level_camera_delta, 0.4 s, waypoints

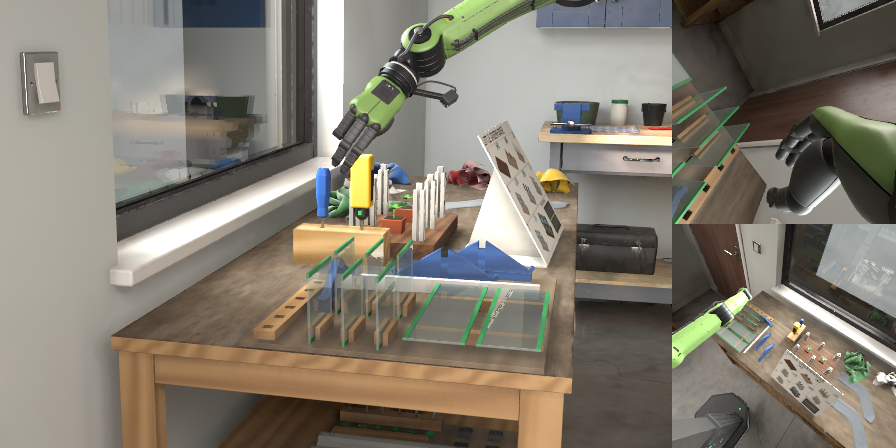R 18 183 1455, -55 82 16, -27 1 -96, 34, tips 15 22 124, 23 71 126, 6 71 125, -10 40 66. Base. Camera 451, 0 19 98, 100 0 0

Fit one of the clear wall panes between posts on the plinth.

R500501500500500500501i500500500m500499500r500500500 B606494434
